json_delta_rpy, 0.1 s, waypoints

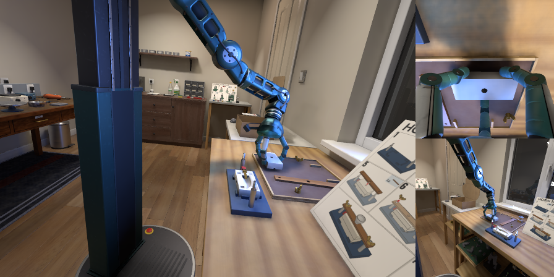R 479 170 35, 7 2 -100, 24 97 4, 69, tips 0 -41 152, 34 20 152, -42 24 153. Base. Camera 463 -604 309, -28 92 -29, 94 32 9

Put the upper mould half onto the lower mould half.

{"arm": {"position": {"x": 22.2, "y": -3.0, "z": 30.0}, "rotation": {"roll": 4.2, "pitch": -4.3, "yaw": -10.4}, "grip": 0.36, "thumb": {"thumb_x": 0.0, "thumb_y": 7.0, "thumb_z": -1.0}, "index": {"index_x": -10.0, "index_y": -6.0, "index_z": -2.0}, "middle": {"middle_x": 17.0, "middle_y": -10.0, "middle_z": -3.0}}}
